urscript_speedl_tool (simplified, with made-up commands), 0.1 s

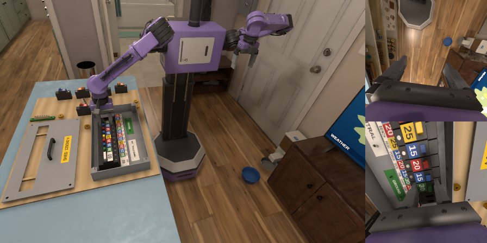R -317 664 715, 0 100 -1, -95 0 -32, 39. L 353 428 969, 0 100 0, 95 1 31, 94. Base. Camera 1562, 6 66 75, 100 -9 0

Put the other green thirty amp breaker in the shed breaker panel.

right: speedl(in_tool([0.001, 0.001, -0.034, 0.00, 0.00, 0.00]), a=5)
right: rq_move(97)
left: speedl(in_tool([0.000, 0.000, 0.000, 0.00, 0.00, 0.00]), a=5)
left: rq_move(0)
set_base([0.000, 0.000, 0.00])
